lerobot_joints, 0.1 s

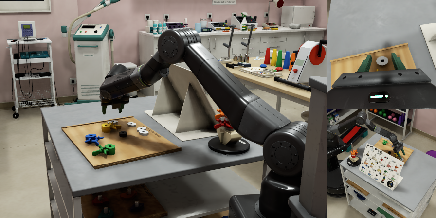R joints -44 65 47 -33 37 51, 740 480 69, 62 15 -77, 24 -97 1, 58. Torso joints 460. Base. Camera -787 415 528, 95 -9 -29, -10 -100 0
{"j1.pos": -44.0, "j2.pos": 64.7, "j3.pos": 47.0, "j4.pos": -32.6, "j5.pos": 36.8, "j6.pos": 50.6, "grip.pos": 53, "t1.pos": 459.7, "forward.pos": 0.0, "left.pos": 0.0, "turn_left.pos": 0.0}

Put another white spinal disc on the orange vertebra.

{"j1.pos": -44.0, "j2.pos": 65.0, "j3.pos": 47.5, "j4.pos": -33.1, "j5.pos": 36.1, "j6.pos": 51.4, "grip.pos": 53, "t1.pos": 459.6, "forward.pos": 0.0, "left.pos": 0.0, "turn_left.pos": 0.0}
